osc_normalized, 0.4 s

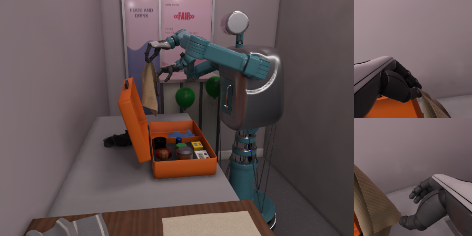R 490 -154 1064, 44 62 -64, 82 -58 0, 44, tips 15 17 124, 21 77 125, 4 76 125. L 574 -32 1194, 51 -8 -85, -80 -42 -44, 0, tips 15 -38 125, 22 -49 125, 5 -46 125. Base. Camera 620 1407 1340, -13 -94 -31, -99 14 0

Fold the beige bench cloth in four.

[0.000, 0.000, 0.000, 0.000, 0.000, 0.000, 0.09, 0.000, 0.000, 0.000, 0.000, 0.000, 0.000, 0.000, 0.000, 0.000, 0.000, 0.000, 0.000, 0.000, 0.000, 0.000, 1.00, 0.000, 0.000, 0.000, 0.000, 0.000, 0.000, 0.000, 0.000, 0.000, 0.000, 0.000, 0.000]
